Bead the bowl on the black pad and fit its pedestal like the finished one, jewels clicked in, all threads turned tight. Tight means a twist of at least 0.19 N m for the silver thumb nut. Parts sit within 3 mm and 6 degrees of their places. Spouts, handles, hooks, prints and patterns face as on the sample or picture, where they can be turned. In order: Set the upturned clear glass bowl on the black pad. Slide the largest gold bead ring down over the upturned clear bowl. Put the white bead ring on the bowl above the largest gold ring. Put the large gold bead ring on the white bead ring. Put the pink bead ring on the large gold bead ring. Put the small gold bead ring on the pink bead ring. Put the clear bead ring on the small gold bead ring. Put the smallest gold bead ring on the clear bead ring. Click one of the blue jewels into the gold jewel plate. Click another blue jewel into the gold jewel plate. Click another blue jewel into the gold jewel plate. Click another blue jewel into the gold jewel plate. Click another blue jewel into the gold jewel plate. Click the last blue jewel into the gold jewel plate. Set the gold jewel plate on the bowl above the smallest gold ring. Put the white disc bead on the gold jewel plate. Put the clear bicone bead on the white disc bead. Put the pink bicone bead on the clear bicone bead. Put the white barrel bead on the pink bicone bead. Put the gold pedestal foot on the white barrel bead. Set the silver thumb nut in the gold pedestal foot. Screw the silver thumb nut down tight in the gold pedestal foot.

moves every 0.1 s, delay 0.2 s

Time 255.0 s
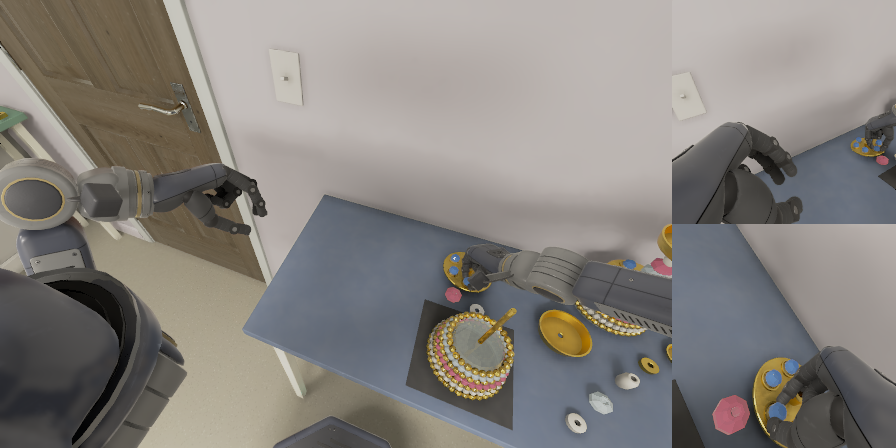C550 R575650334500600500486500599005t515534624i515562626m507544564r490542556l478541551e618555256 L465587326557582496450530419019t515470624i524436625m506436625r490460566l479460559e414622274

Rt500499500i500501500m500499500r500499500l500499500
Rt500498500i500502500m500499501r500499500l500499500
Rt500497500i500503500
Rt500496500i500504500
Rt500493500i500506500m500501504r500499502l500500503
Rt500495500i500503500m500500506r500499506l501499503
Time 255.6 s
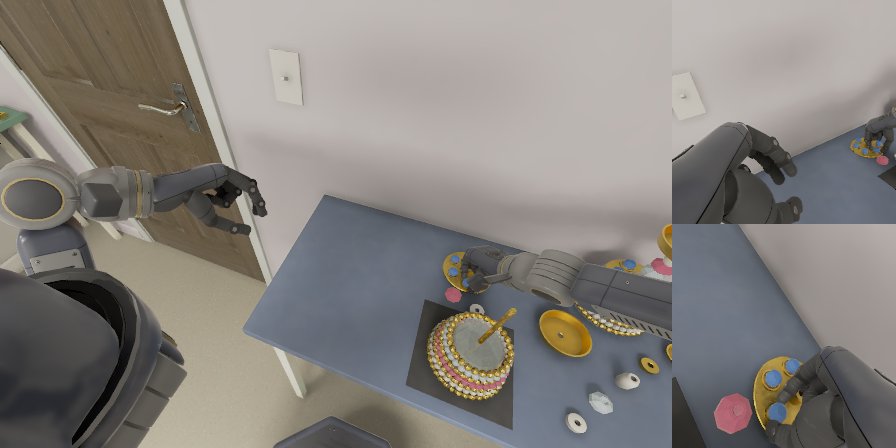C550 R575652334500600500486500599009t515530625i515565626m507544564r490542556l478541551e618556256 L465586326557582496450530419019t515470624i524436625m506436625r490460566l479460559e414622274

Rm500500506r500499505l501499506
Rm499500506
R500498499m500499504r500500502l500499504
R500489499m500500503r500500502l500500502
R500479500t500499500i499501500m500500502
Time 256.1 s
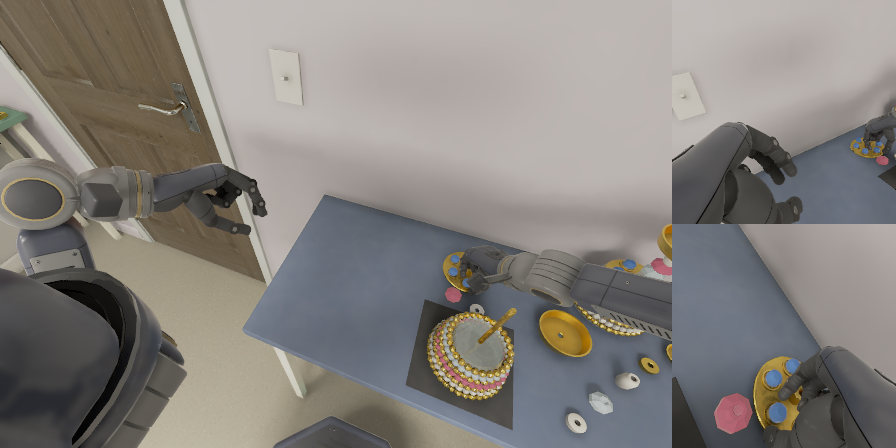C550 R575652334500600500486500599017t515525625i515569626m506544572r491540562l479540557e618556256 L465586326557582496450530419019t515470624i524436625m506436625r490460566l479460559e414622274

R502479502500501503500r500500502l501500501
R503484504499501506500i500501500e498483499
R505491506499503510500r500500502e502497495
R506496508499504514500e506511491
R507500509499504515500e509526487
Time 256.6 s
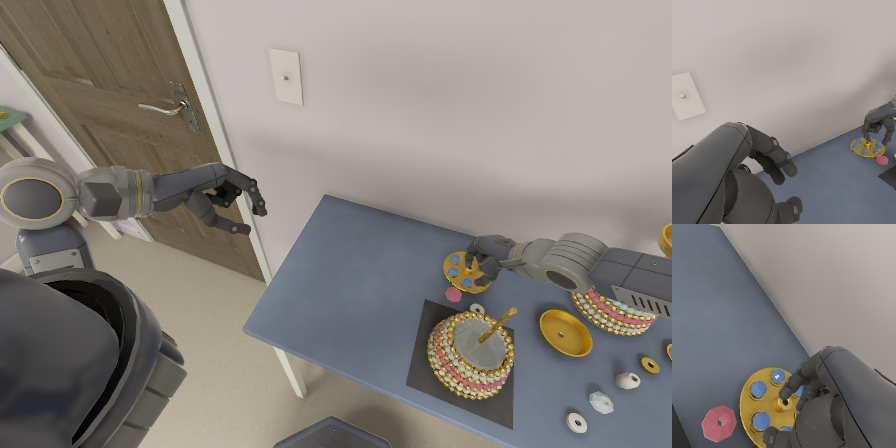C550 R575642335493600499487500599018t515524625i515570626m506543574r491540565l479539559e618548255 L465586326557582496450530419019t515470624i524436625m506436625r490460566l479460559e414622274

R506501510499504515500e509538485
R506501509499504515500
R505500508499504514500
R504500506499503511500
R503501504500502508500
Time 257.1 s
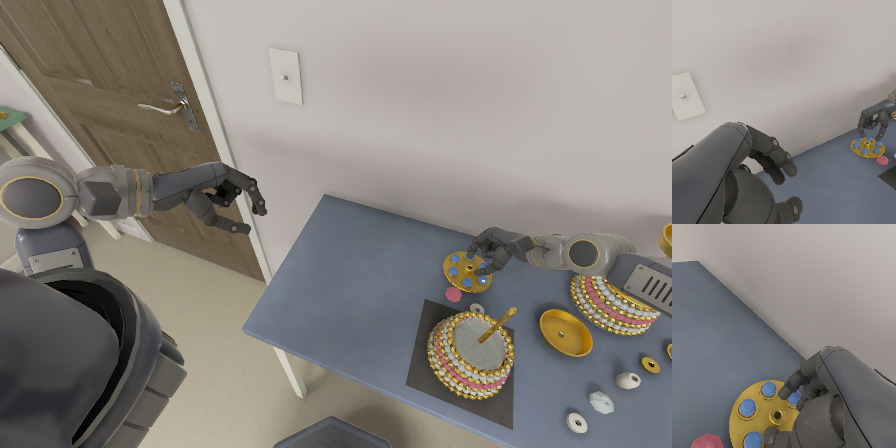C550 R578642341465594499495500600018t515524625i515570626m506543574r491540566l479539560e621563248 L465586326557582496450530419019t515470624i524436625m506436625r490460566l479460559e413621274

R501500502500502504500
R500499500500501501500
hold
R500500499
R500501499
R500508499
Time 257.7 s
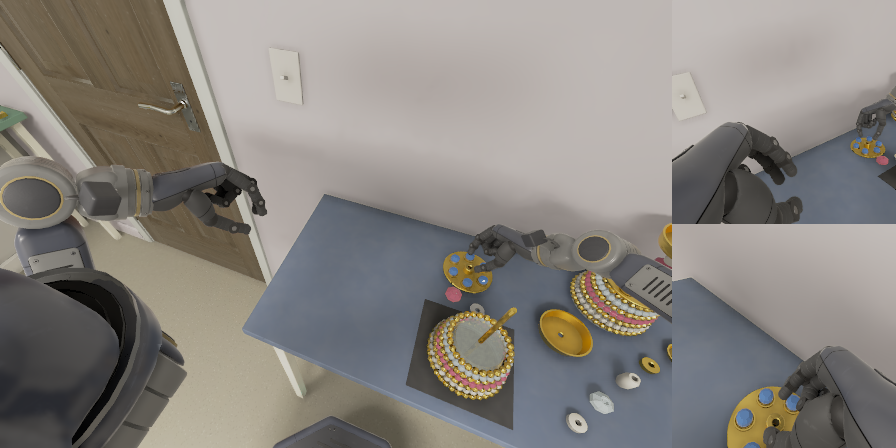C550 R579642343456590499498500600018t515524625i515570626m506543574r491540566l479539560e621572245 L465586326557582496450530419019t515470624i524436625m506436625r490460566l479460559e414621274

R500516498
R500519498
R500517499e496511503
R500510500
R499503499
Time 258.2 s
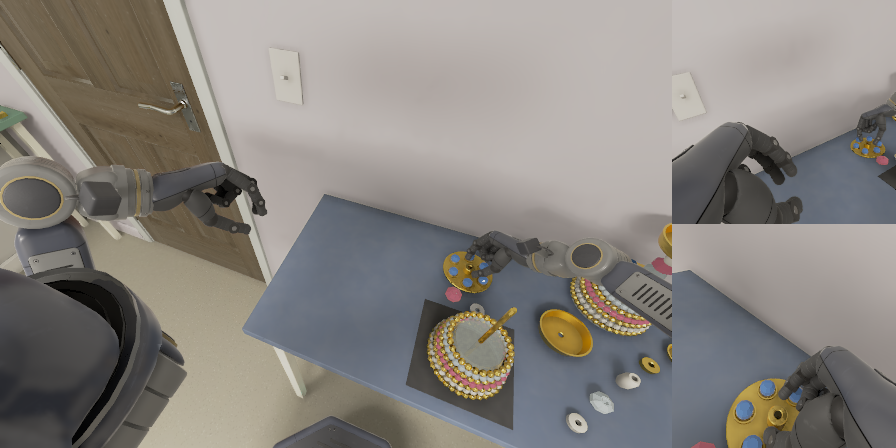C550 R579648343456590499498500600018t515524625i515570626m506543574r491540566l479539560e620577245 L465586326557582496450530419019t515470624i524436625m506436625r490460566l479460559e414622274

hold
Rt500505500i499495500
R500499499t500506500i499494500
Ri500493500
Rt500505500i501493500
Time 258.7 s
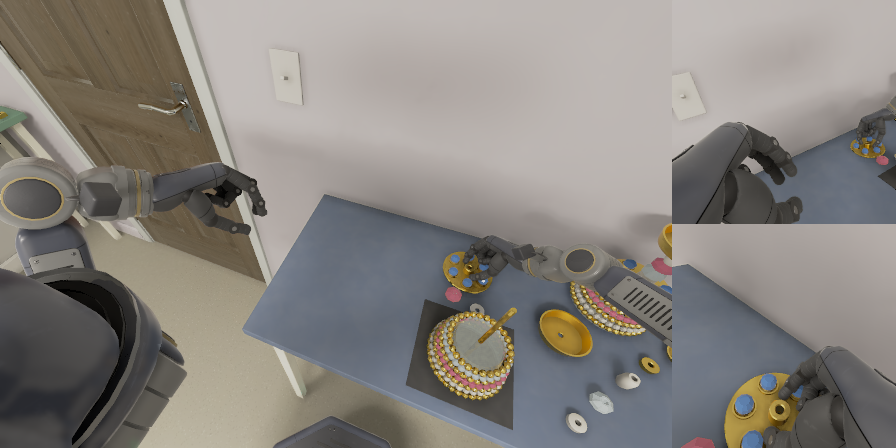C550 R579651343456590499498500600017t515525625i515570626m506543574r491540566l479539560e619578246 L465586326557582496450530419019t515470624i524436625m506436625r490460566l479460559e414622274

Rt500505500i501493500
Rt501504499i501494498
Rt501513496i502486495m500500498r499500498l500500498
Rt502521492i503479491m500500497r499500497
R500498499t502524491i504478491l501500497
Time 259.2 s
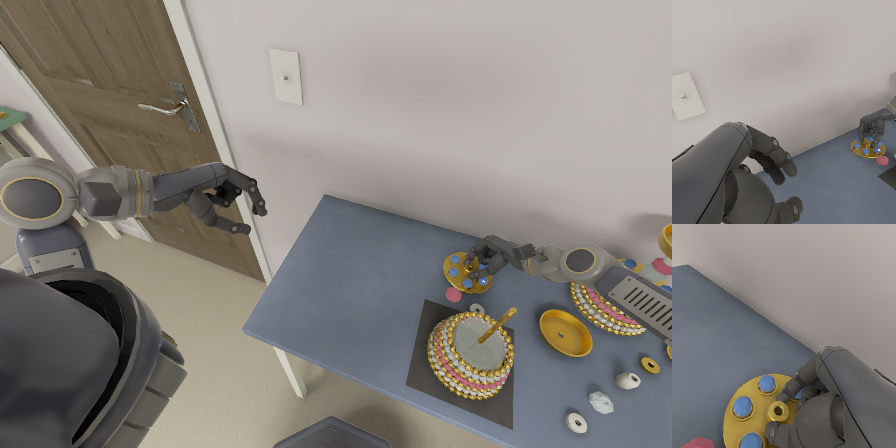C550 R579651343456590499499500600009t515529625i515563627m506543574r491540566l479539560e619578246 L465586326557582496450530419019t515470624i524436625m506436625r490460566l479460559e414622274

R500493499t502524491i504477491m500500497r500500497
R500487499m500500497r500500497l501500497
R499482499t503523492m500500497
R499479499m500500497r500501497l500500498
R500480499m500500497l500500498
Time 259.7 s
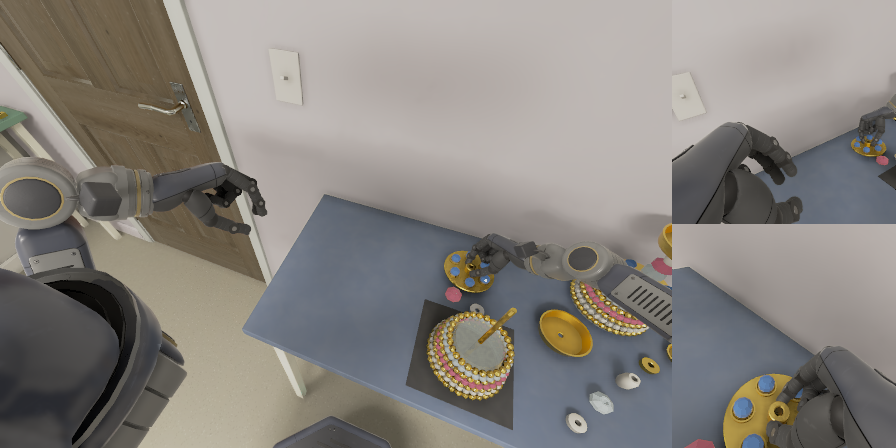C550 R579649343456590499498500600007t514531624i515562625m506544570r490540561l479539556e620577246 L465586326557582496450530419019t515470624i524436625m506436625r490460566l479460559e414622274

R501483500e502488501
R500490500m500500497r500501498l500501498e501492501
Re500498501
hold
R500499499m500501498r500501499l500501499
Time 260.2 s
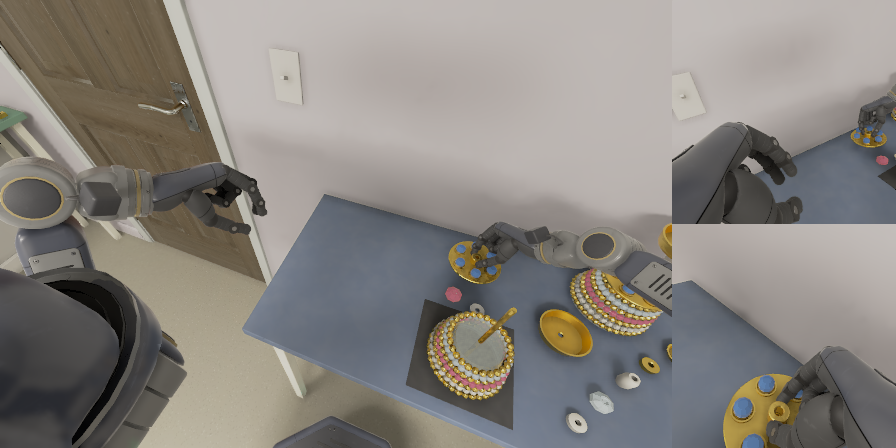C550 R579640343456590499499500600007t514531624i515562626m507544566r490541558l479540553e621570245 L465586326557582496450530419019t515470624i524436625m506436625r490460566l479460559e414622274

R500497497
R498488492500499500500
R495477485500497500500
R492467478500496500500e507477483
R492460474500496500500e507472480
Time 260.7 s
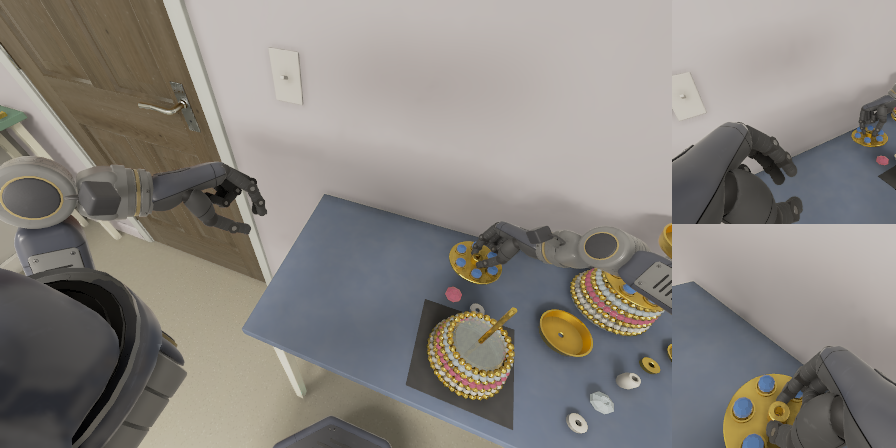C550 R578638341456590499498500600008t514531624i515562626m507545563r490542557l478541551e622569244 L465586325557582496450530419019t515470624i524436625m506436625r490460566l479460559e413621274

R491458473500495500500e505474479
R490458473500495500500e504476476
R491458473500495500500e502477477
R491458472500494501500t504524491r499501499l500501499e501479475
R491457472500494501500
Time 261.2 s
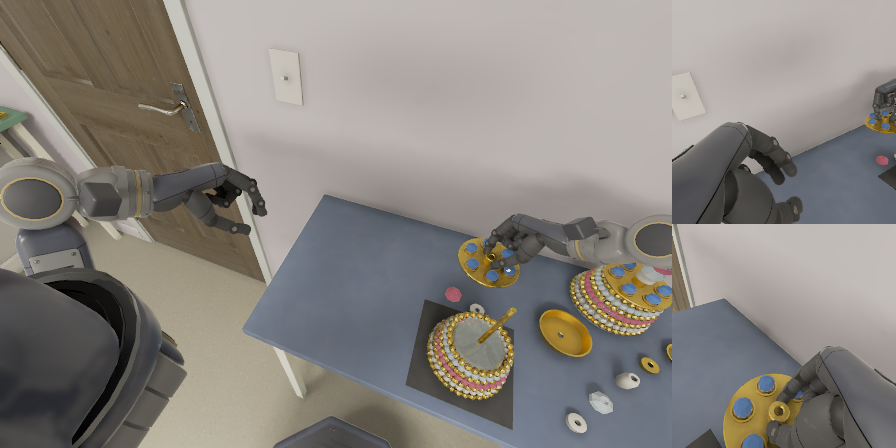C550 R574617328457590496490500599008t514531624i515562626m507545563r490542557l478541551e625554232 L465586326557582496450530419019t515470624i524436625m506436625r490460566l479460559e414622274

R490458471500495500500
R489462468500494500500e499494474
R488468465500494500500e499502474
R487482461500495501500e498505470
R487496461500495501500e497506469
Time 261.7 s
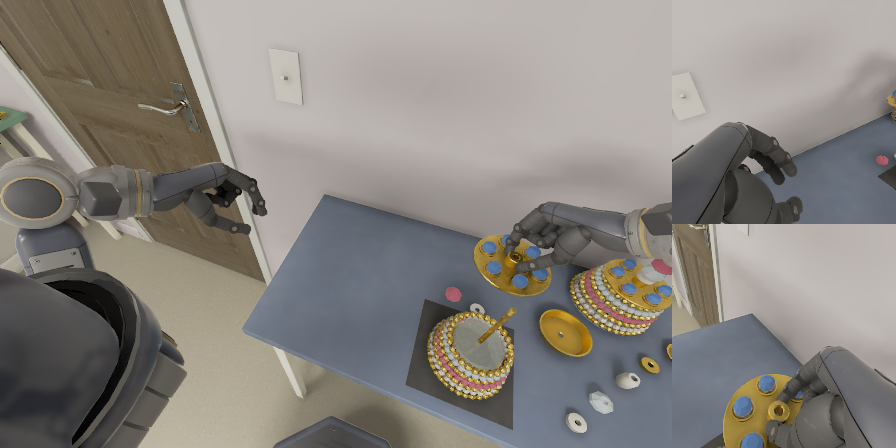C550 R569595312458590492479499598007t515531624i515562626m507545563r489543556l478542550e625545218 L465586326557582496450530419019t515470624i524436625m506436625r490460566l479460559e414622274

R490507471
R494512483500498500500
R497509492
hold
hold
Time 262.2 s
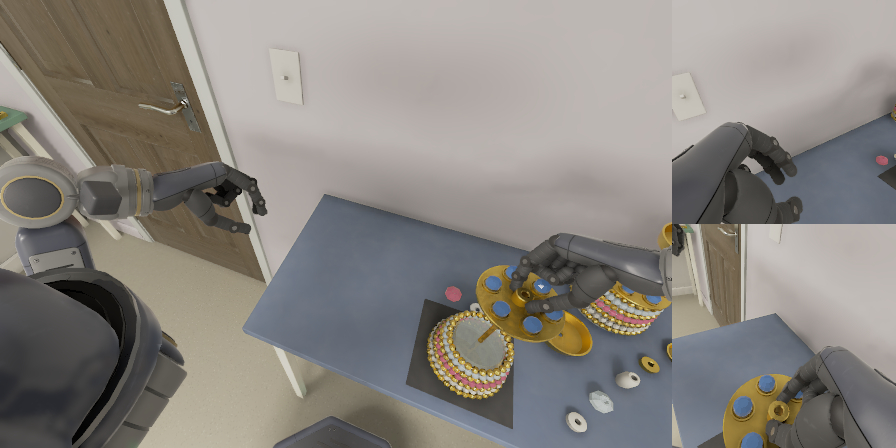C550 R563593295459590489473499596007t515531624i515562626m507545563r489543556l478542550e623548205 L465586326557582496450531419019t515470624i524436625m506436625r490460566l479460559e414621275

hold
R500501499501500501500
R501503499502500501500
R501506499
R500507499
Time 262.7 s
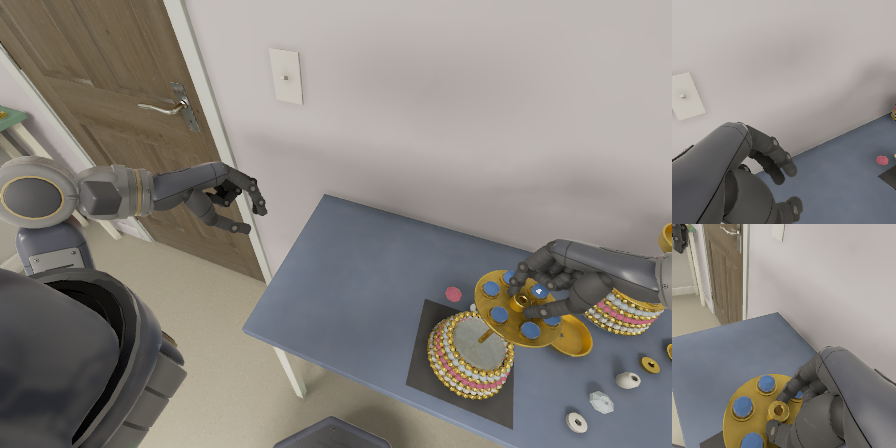C550 R563594295458590489472498596007t515531624i515562626m507545563r489543556l478542550e623549204 L465586326557582496450530419019t515470624i524436625m506436625r490460566l479460559e414621274

R499509499
R499512499
R500519499e501506501
R500526499e501509503
R500529499e501513503
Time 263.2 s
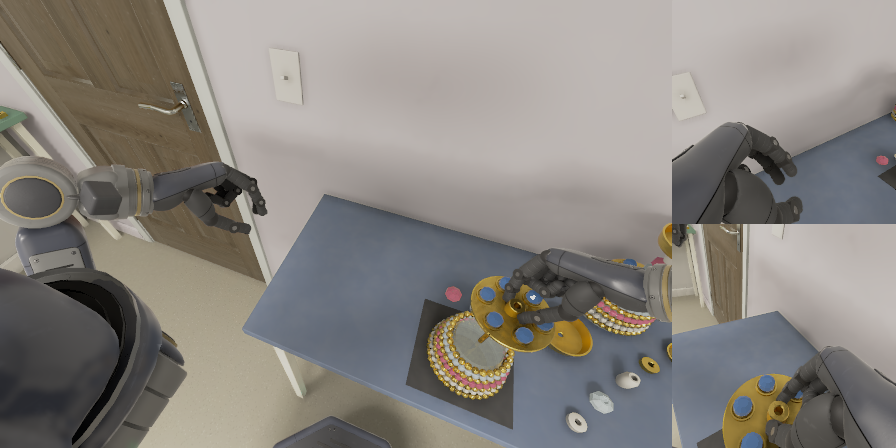C550 R563598295458590490472497596007t516531624i515562626m507545563r489543556l478542550e624553203 L465586326557582496450530419019t515470624i524436625m506436625r490460566l479460559e414621274

R500530499e501514503
R500530500e501514503 Le500500500
R500530499e500515504
R500528499e500514504
R500525499
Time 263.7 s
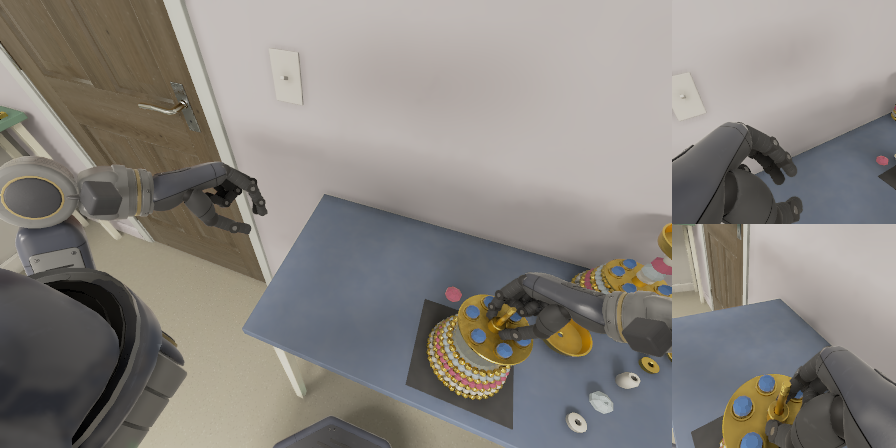C550 R563616295457590490472497596007t516531624i516562626m507545563r489543556l478542550e624560204 L465586326557582496450530419019t515470624i524436625m506436625r490460566l479460559e414622274

R499519499
R499513499t502517495i503482494
R500506499t501506499i501494499
R500501499t500499500i500501500
Rt500498500i500502500
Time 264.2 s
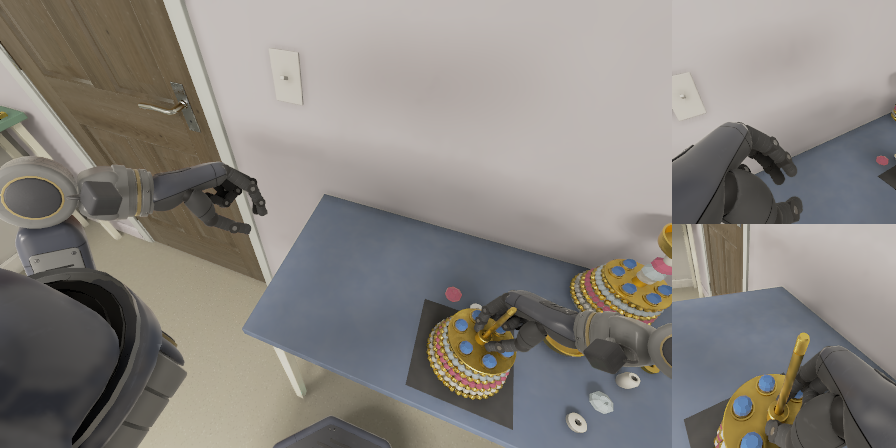C550 R563628295458590490472497596008t516531624i516562626m507545563r489543556l478542550e624567205 L465586326557582496450530419019t515470624i524436625m506436625r490460566l479460559e414622274

Rt500497500i500503500
Rt500496500i500504500
Rt498493500i499506499m500498503r500498504l501498503
Rt498492500m500500506r500499504l500499503
Rt498493500m500500506r500498507l501498506
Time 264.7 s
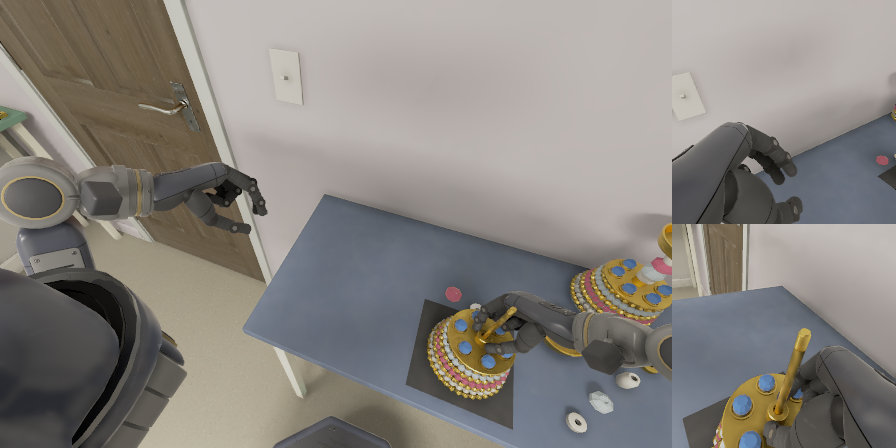C550 R563629295458590491472497596012t517528624i516566626m507545563r489543556l478542550e624567206 L465586326557582496450530419019t515470624i524436625m506436625r490460566l479460559e414622274

Rt498494500m500500506r500500504l500499503
Rt498495500m500499505r500500504l501498503
Rr500500502l501499503
Rt498497501i500501501r500500502
Rt497497501m499500502r500500502
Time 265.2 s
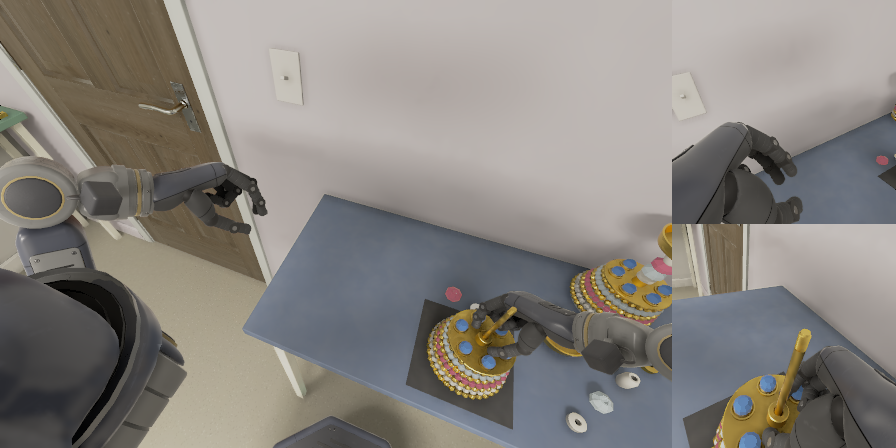C550 R563629295458590490472497596020t516522624i515570625m507544571r490541563l478539556e624567206 L465586326557582496450530419019t515470624i524436625m506436625r490460566l479460559e414622274

Rl500500501
Rt498502500i500495500r500499501
Rt499504500i500493500
Rt500505500i500493499
Ri500493500
Rt499505500i500494500
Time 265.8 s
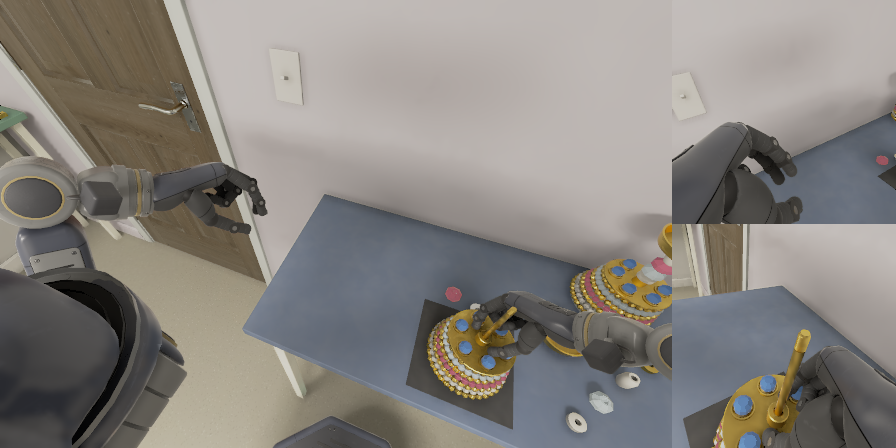C550 R563629295458590490472497596017t515523624i515567626m506543574r490540566l478538559e624567206 L465586326557582496450530419019t515470624i524436625m506436625r490460566l479460559e414622274

Rt499505500i500499500
Rt499505500
Rt499505500
Rt499503499i501494499
Rt500508497i502487496m500500498r500500499l501501499
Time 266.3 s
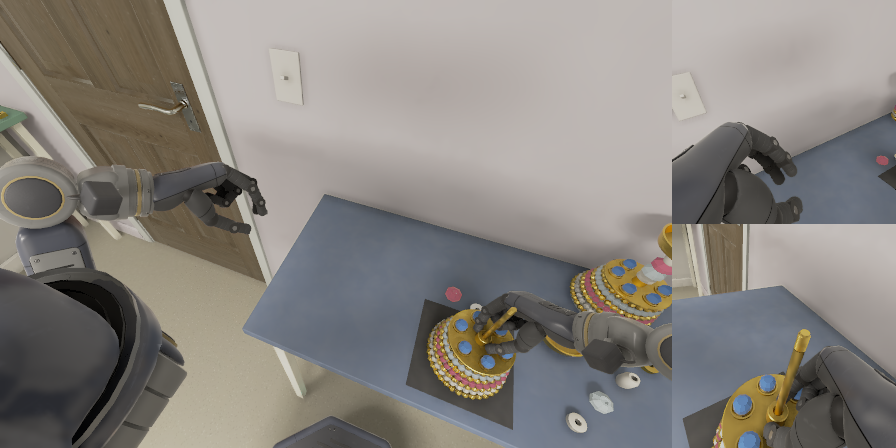C550 R563629295458590490472497596010t516529625i515564626m506543575r490540566l478538559e624567206 L465586326557582496450530419019t515470624i524436625m506436625r490460566l479460559e414622274

Rt500514495i503481494m501500497r500500497l501501497
Rt501517494i503481493m501500497
R499500499500499500500t500512497i502487496m500500497r500500497l501500497
R499500499500494500500t500514496i502486495m500500497r500500497l501500498
R499499500500490500500t500508498i501491497m500500497l500500498
R499499500501493500500i501491498m500500497r500500497l500500498
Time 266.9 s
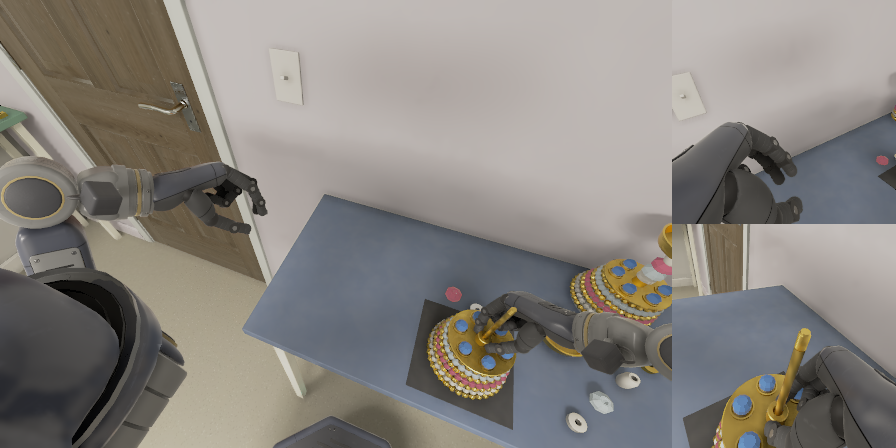C550 R563629295458590490472497596008t516530624i516561626m507543571r490540563l479539556e624567206 L465586326557582496450530419019t515470624i524436625m506436625r490460566l479460559e414622274

R499499499501497500500t500506499i501493498
Rt500502500i500498500m500500501r500500501l501500500
Rt500499500i500501500l500500501
R500500499t500498500i500502500
Rt500497499i500503499l500500501
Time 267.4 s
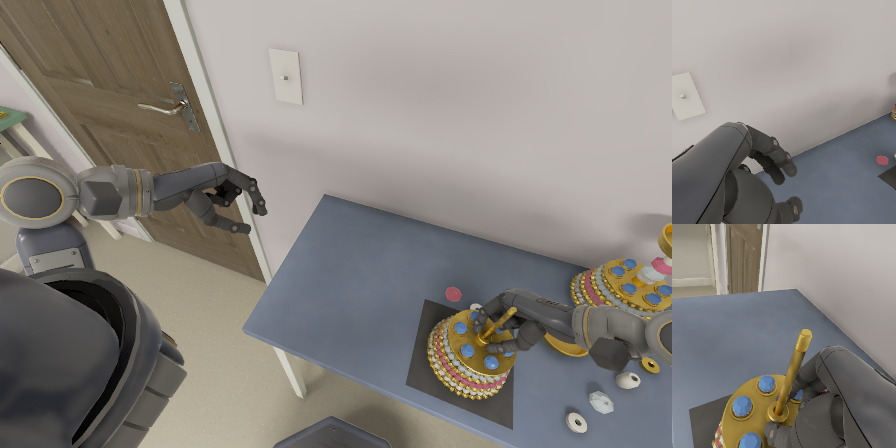C550 R563629295459590486462497592009t516529624i516563626m507544568r490540560l479539554e624570208 L465586326557582496450530419019t515470624i524436625m506436625r490460566l479460559e414622274

Rt500496500i500504500
Rt500493500i500506500m500500502r500500502l501500502
Rt500495501l501499502
Rt499496500m500500502r500500502l501499502
Rt499497500m500500502r500500502l500500502
Rm500500502r500500502
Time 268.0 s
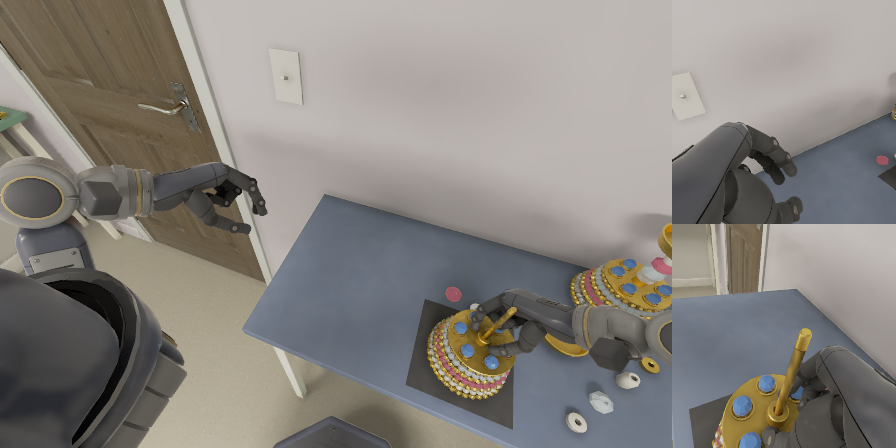C550 R563629295459590486462497592018t516523624i516569626m507544571r490540563l479539556e624570208 L465586326557582496450530419019t515470624i524436625m506436625r490460566l479460559e414622274

Ri499500500m500500502r500500502
Rt498497501l500500501
Rl500500501
hold
R501499500
R507492502i500501499
R515484505e501492499
R521479508t501503500i500501500
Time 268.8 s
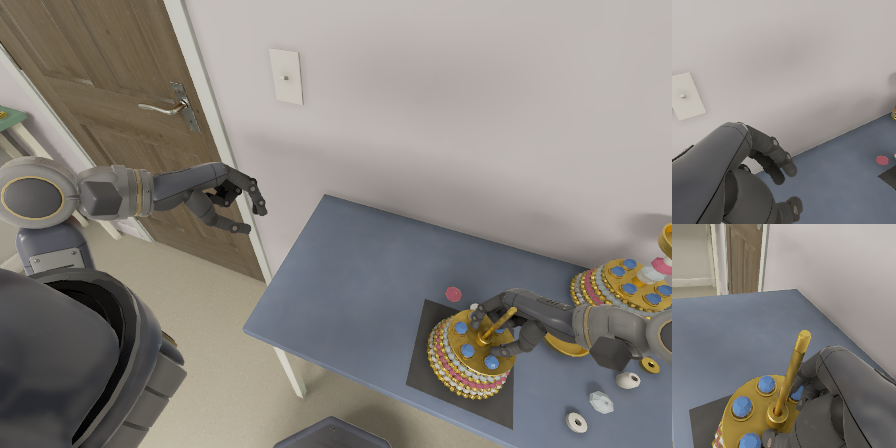C550 R563628295459590486462497592021t515521625i515570626m507543574r490540566l478539559e624570208 L465586326557582496450530419019t515470624i524436625m506436625r490460566l479460559e414622274

R523476509
R522471509t501504499
R520467508i500499500e502484503
R513470504t500501500
R506477501
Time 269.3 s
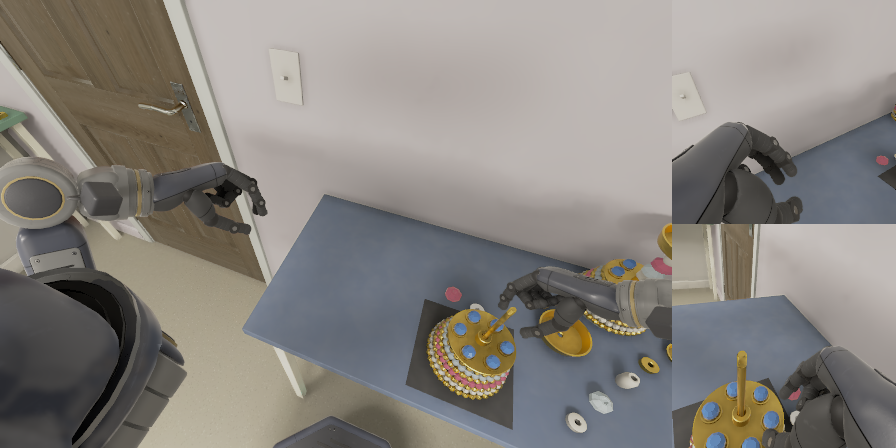C550 R574616299459590486462497593020t515522625i515571625m507544574r490540566l478539559e625566208 L465586326557582496450530419019t515470624i524436625m506436625r490460566l479460559e414622274

R501487500
hold
hold
hold
hold
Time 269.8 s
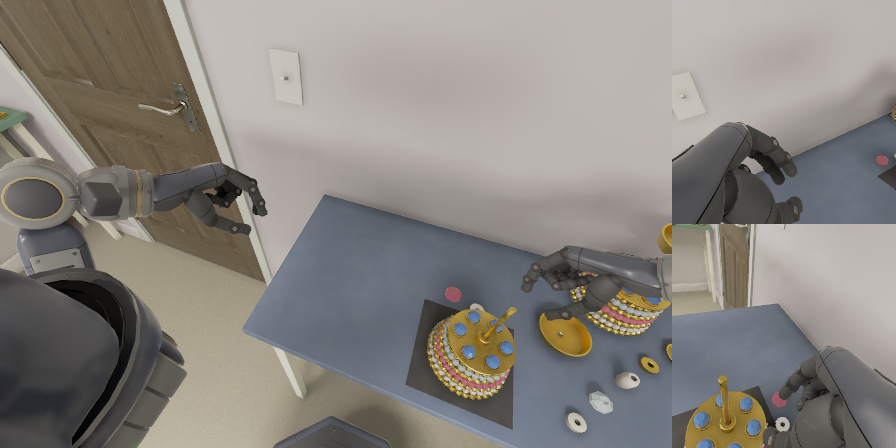C550 R578606301459590486462497592019t515523625i515570625m507544574r490540566l479539559e625561209 L465586326557582496450530419019t515470624i524436625m506436625r490460566l479460559e414622274

hold
Rt500496500i500505501
Rt500486502i499517502
Rt500474501i500528500
Rt500470498i500528497
Rt500478496i501518496
hold
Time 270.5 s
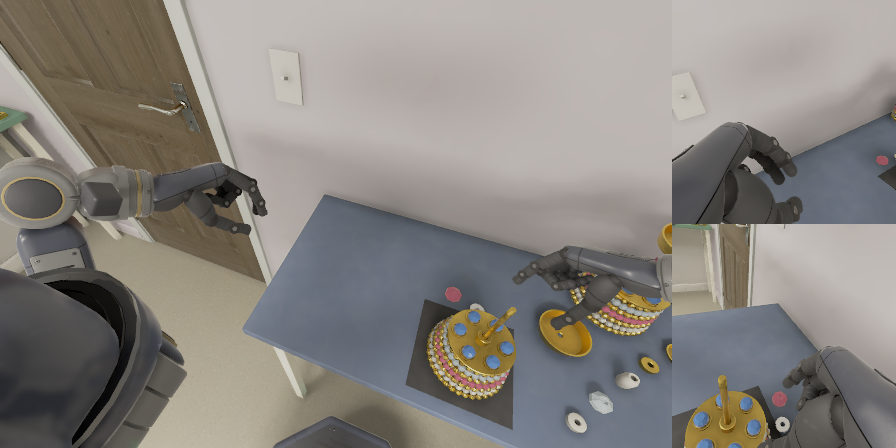C550 R578606301459590486462497592049t515504627i515593627m507544574r490540566l478539559e625561208 L465586326557582496450530419019t515470624i524436625m506436625r490460566l479460559e414622274

hold
hold
hold
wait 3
R506510491500496500500t500513502i500486502
R512521482500491499500t501517500i500481497
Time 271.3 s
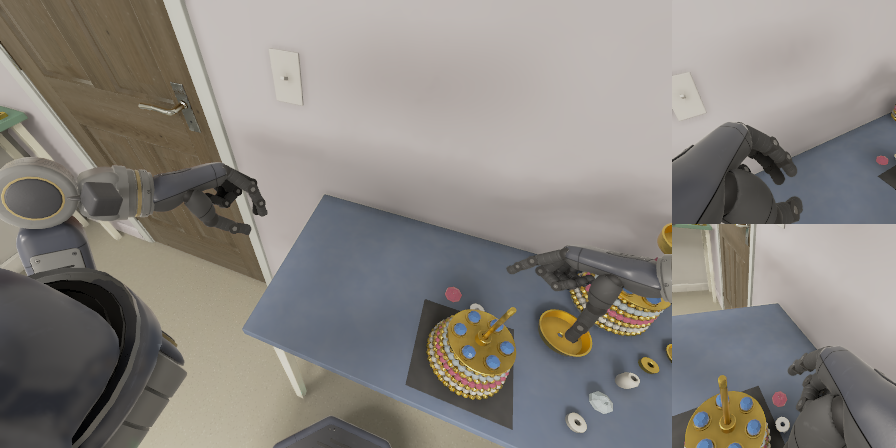C550 R578606301459590486462497592072t515488623i515605623m507544574r490540566l478539559e625561208 L465586326557582496450530419019t515470624i524436625m506436625r490460566l479460559e414622274

R517529475499488499500t500516497i500484495e497517491
R520535471499485500500t500512491i500487484e496519490
R520537470500484500500t501512484i501489486e496519494
R520537469500484499500t501510486i501491490
R521537469499484498500t500505492i501497497
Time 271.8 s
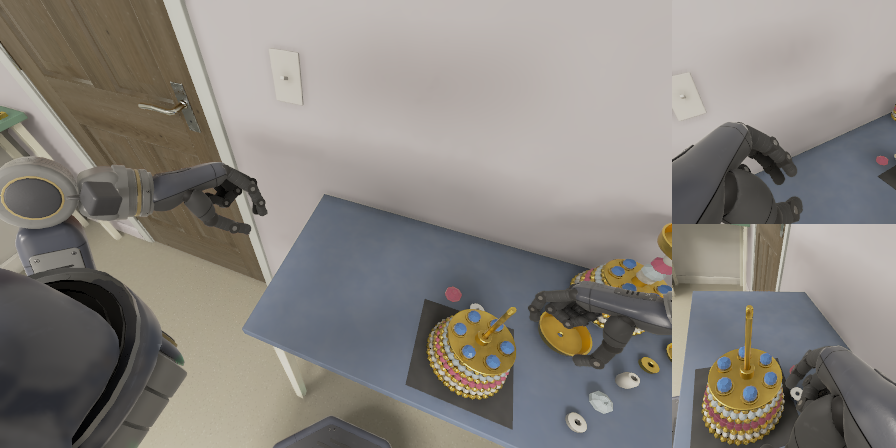C550 R586621289463590478444497583038t515509618i515581614m507544574r490540566l479539559e623569204 L465586326557582496450530419019t515470624i524436625m506436625r490460566l479460559e414622274

R521537470499483499500t500503497i500498499
R520536470500483499500t500501500i500498500e498511503
R519534471500485499500t500504499i501495499m500500499r500500499l500500499e499507503
R516528476500488499500t500502499i500499500m499500501r500500501l501500500
R511520483500491499500i500502500
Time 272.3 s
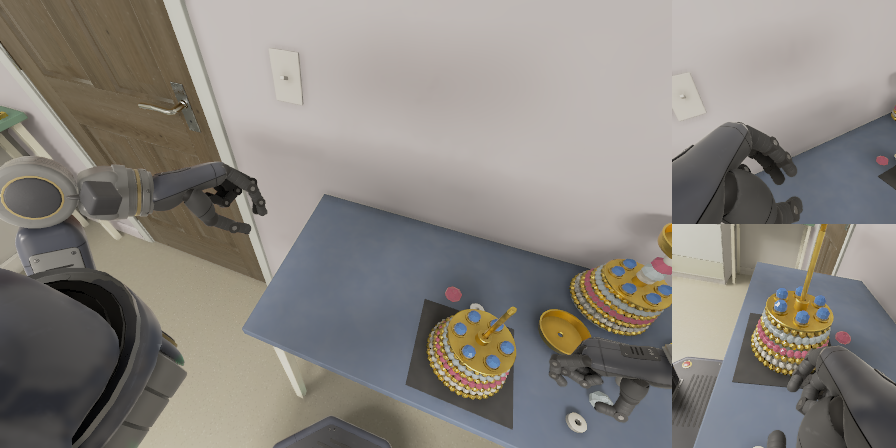C550 R598642272473591467421499561026t516517607i516574607m507544574r490540566l478539559e621578202 L465586326557582496450530419019t515470624i524436625m506436625r490460566l479460559e413622274

R505510491499495499500m500500501r500500501l500500501
hold
hold
hold
hold
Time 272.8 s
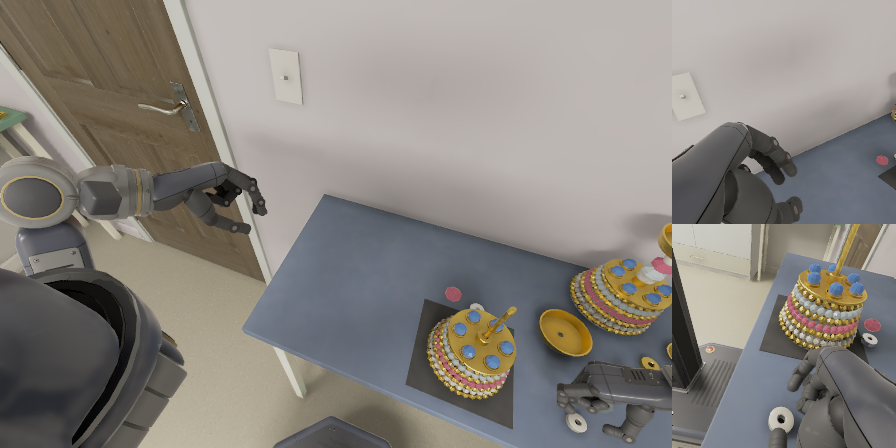C550 R603649265478590464415500552025t516519606i517575607m506544574r490540567l478539560e621580203 L465586326557582496450530419019t515470624i524436625m506436625r490460566l479460559e413621274

R500508499
R500517499
R499519499
R499517499e499506505
R499510500
hold
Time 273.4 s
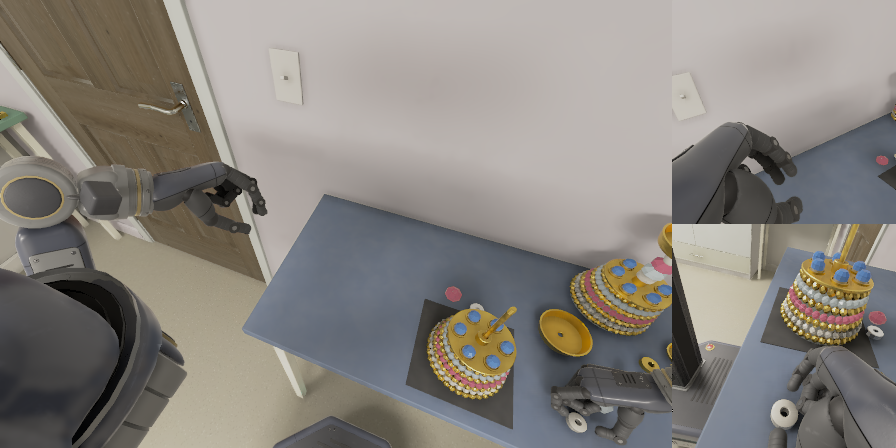C550 R603655265478590463415500552025t516519606i517575607m506544574r490540567l478539560e620584204 L465586326557582496450530419019t515470624i524436625m506436625r490460566l479460559e413621274

Rt501500500
Rt500503501i500496501
Rt500504501
Ri500496500
Ri500495500
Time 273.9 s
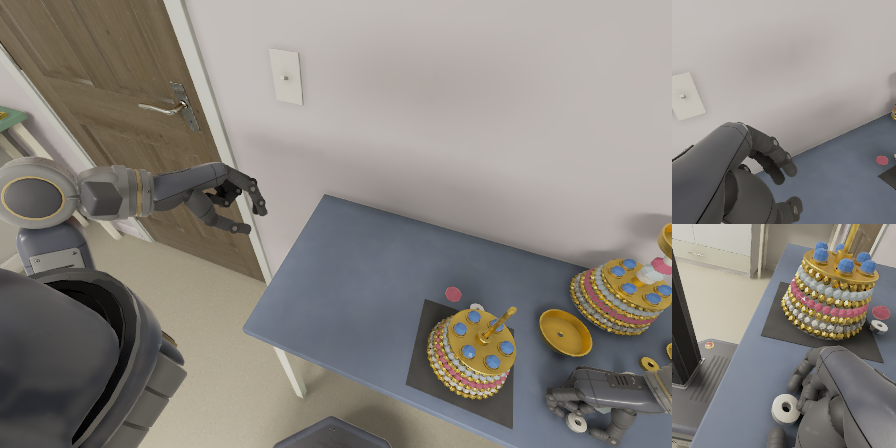C550 R603658266478590464415500552023t517520606i517573607m506544574r490540567l478539560e620584205 L465586326557582496450530419019t515470624i524436625m506436625r490460566l479460559e414622274

Rt499502500i500495500
R499501499t499503500
Rt500504500i501495500
Rt500504500i501495500
Rt499500500i500499500
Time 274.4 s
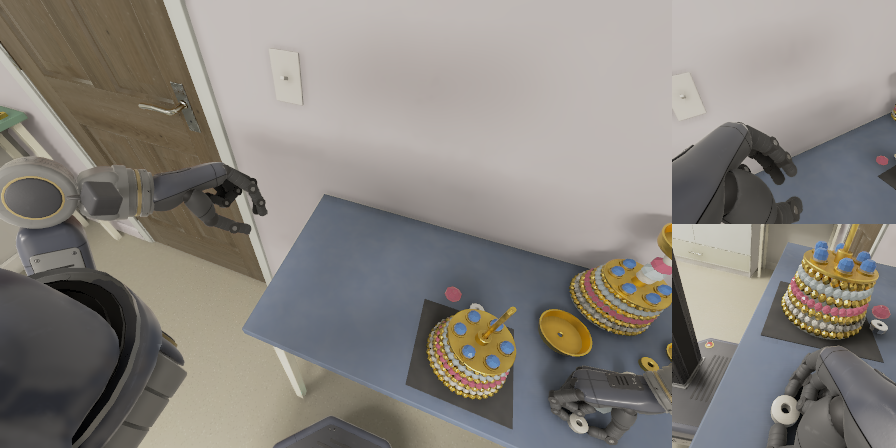C550 R603658265478590463415500553016t518523606i517566608m506544574r490540567l478539560e620584205 L465586326557582496450530419019t515470624i524436625m506436625r490460566l479460559e414622274

Rt499502499i500498499m500500499r500500499l501500499
Rt499505498i500496498m500500497r500500497l501500497
Rt500507498i501494497
R500499499m500500497r500500497l501500497
R500495499t500506498i501492497m500500497r500500497l501500497
